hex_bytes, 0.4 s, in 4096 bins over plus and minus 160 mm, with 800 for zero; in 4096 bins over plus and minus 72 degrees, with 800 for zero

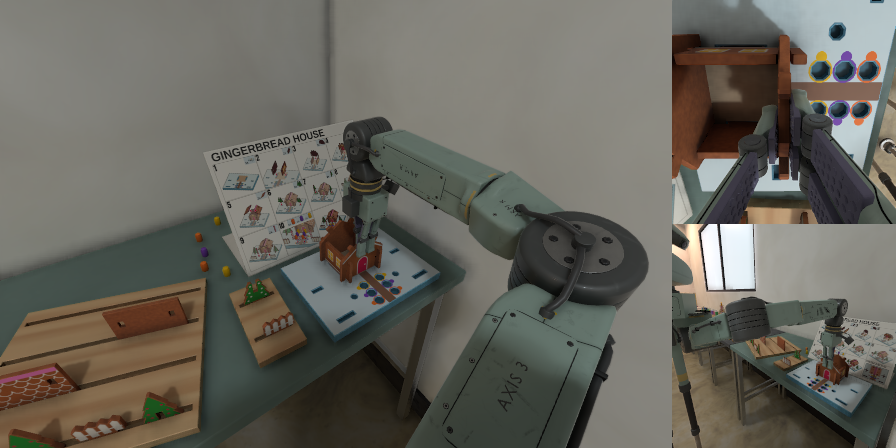R 60 438 539, 1 100 0, 57 -1 -82, 7. Base. Camera 538, 0 57 82, 100 0 0

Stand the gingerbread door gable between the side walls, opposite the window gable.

8027FF807800800800CB0800800800
